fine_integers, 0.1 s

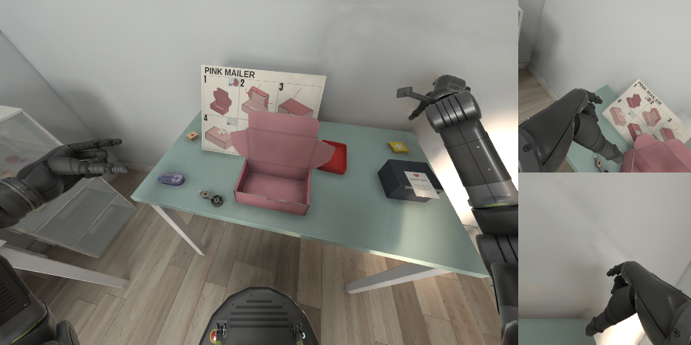R 678 -528 990, 61 -33 -72, 54 -49 68, 72, tips 15 -12 123, 15 105 124, 6 44 74, -10 40 66, -21 39 60. L 418 305 1006, 53 -79 -29, -81 -58 10, 72, tips 15 12 123, 15 -105 124, 6 -43 74, -10 -40 66, -21 -39 60. Base. Head 0 42. Camera 150 -1 1269, 63 0 -77, 0 -100 0
67846,-52801,98985,22143,10743,5824,7189,1508,-1228,12299,1505,10545,12366,608,4376,7439,-978,4005,6607,-2123,3850,6017,41810,30451,100581,19215,-9005,13533,7173,1508,1230,12298,1508,-10540,12368,598,-4346,7414,-965,-4024,6638,-2127,-3909,6008,0,0,0,1,7319

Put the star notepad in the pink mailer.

67287,-53872,97478,25207,8593,7267,7155,1492,-1200,12307,1543,10565,12420,623,4340,7467,-962,4021,6665,-2055,3858,5970,41817,30461,100608,19201,-9010,13550,7171,1502,1195,12310,1543,-10564,12420,601,-4350,7485,-967,-4032,6644,-2109,-3915,6012,-16,18,1,-2,7314
